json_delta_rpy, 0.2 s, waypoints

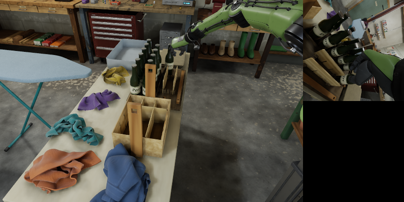R 201 -856 245, -17 -47 -87, 94 -34 0, 17, tips 15 31 124, 23 63 126, 6 63 125, -10 40 66. Base. Camera 516 248 773, -11 -78 -61, -99 14 1

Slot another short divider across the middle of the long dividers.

{"arm": {"position": {"x": 0.5, "y": -1.3, "z": -22.7}, "thumb": {"thumb_x": 0.2, "thumb_y": 0.2, "thumb_z": -0.3}, "index": {"index_x": 0.0, "index_y": 0.2, "index_z": 0.0}, "middle": {"middle_x": 0.0, "middle_y": 0.2, "middle_z": 0.1}, "ring": {"ring_x": 0.0, "ring_y": -0.7, "ring_z": -0.8}}}
